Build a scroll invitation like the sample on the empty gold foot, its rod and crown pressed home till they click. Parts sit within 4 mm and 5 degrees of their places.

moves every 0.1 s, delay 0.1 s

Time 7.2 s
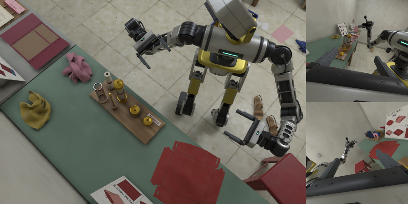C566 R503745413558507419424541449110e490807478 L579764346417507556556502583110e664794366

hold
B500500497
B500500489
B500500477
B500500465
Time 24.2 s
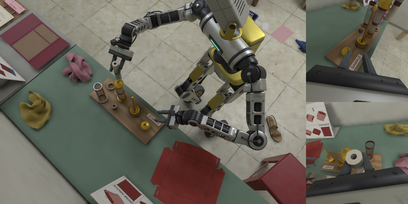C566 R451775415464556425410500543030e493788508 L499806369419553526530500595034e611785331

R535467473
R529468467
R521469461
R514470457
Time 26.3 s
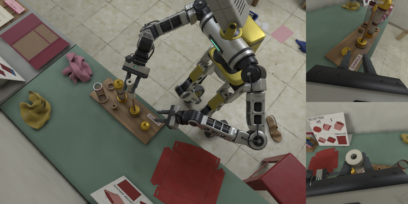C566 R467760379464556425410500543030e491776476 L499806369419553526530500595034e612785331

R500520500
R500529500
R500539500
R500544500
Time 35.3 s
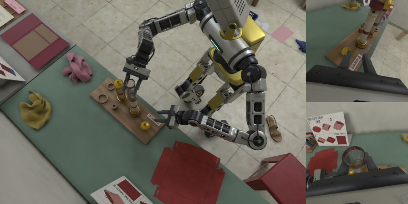C566 R467764379464554424410500543043e489775481 L499806369419553526530500595034e612785331

R501530500
R500537500
R500541500
R500542500
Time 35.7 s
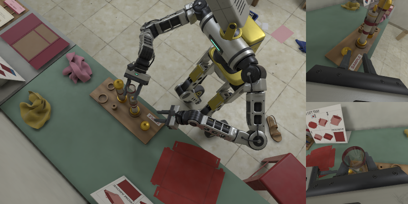C566 R467778379464554424410500543043e491784485 L499806369419553526530500595034e612785331

R500540501
R500534501
R500526500
R500517500
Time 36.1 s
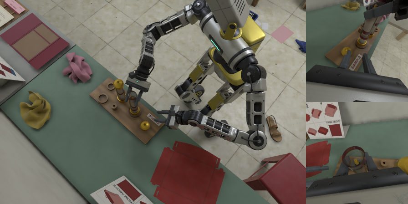C566 R467794380464554424410500543043e495791488 L499806369419553526530500595034e611785331

R500511500
R501505500
R501502500
hold
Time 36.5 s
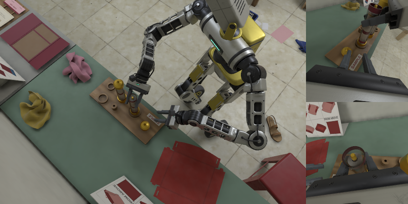C566 R467798380464554424410500543043e495793488 L499806369419553526530500595034e611785331

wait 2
R500501500
R499502500
R499503500
R500504500
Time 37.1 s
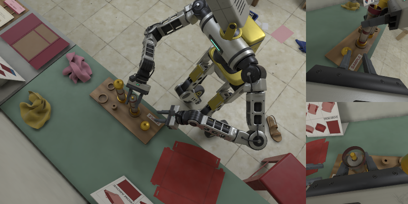C566 R467799380464554424410500543043e495793489 L499806369419553526530500595034e611785331

R500504500
R500504500
R500504500
R500503500
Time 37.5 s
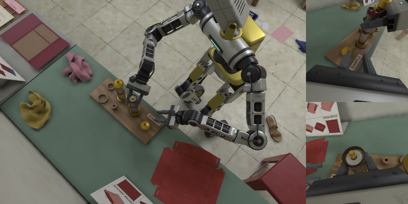C566 R467801379464554424410500543043e496794489 L499806369419553526530500595034e611785331

hold
hold
R500501500500500500525
hold
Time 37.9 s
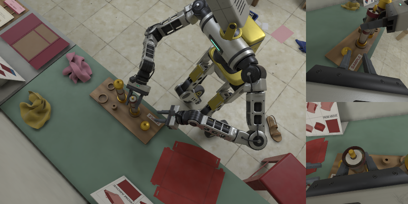C566 R467801379464554424410500543064e496794489 L499806369419553526530500595034e611785331

hold
hold
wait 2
R505498511 L495504494499500498540
R511496524 L489508487499500497500
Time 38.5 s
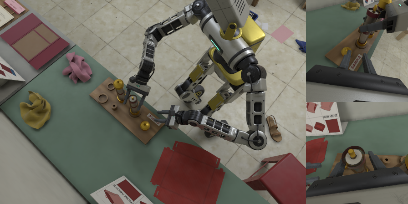C566 R469801383464554424410500543068e496794490 L498807367420554525530500595052e611785331

R516499536 L486510484499500497500
R519503543 L486510484499500497500
R516504543 L487511488
R510503538 L489511494e491501501
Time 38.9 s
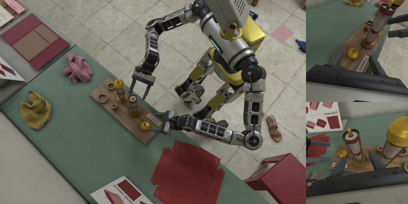C566 R476801400463554424410500543068e498797507 L492812361422557525531500595074e605786332

R500501534 L494508498
R491498531
R487498528
R488500523
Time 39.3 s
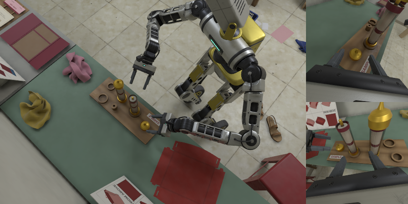C566 R472801413464554424410500543068e500794522 L491813361422557525530500595074e604786332

R493500513
R498500504
hold
hold
L493509502
